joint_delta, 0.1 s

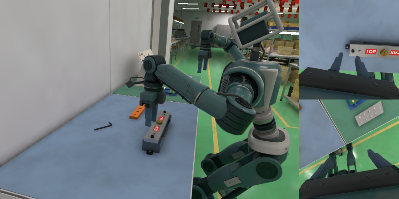R joints 128 50 -92 121 -55 100 -106, 317 -178 227, 0 0 -100, 0 -100 0, 110. L joints 94 100 -74 111 -83 109 -162, 297 498 135, 0 0 -100, 10 -99 0, 38. Torso joints 265. Base. Camera -30 1109 458, 46 -83 -33, -86 -50 5

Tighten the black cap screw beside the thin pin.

L499495515470491520551513 B500500500
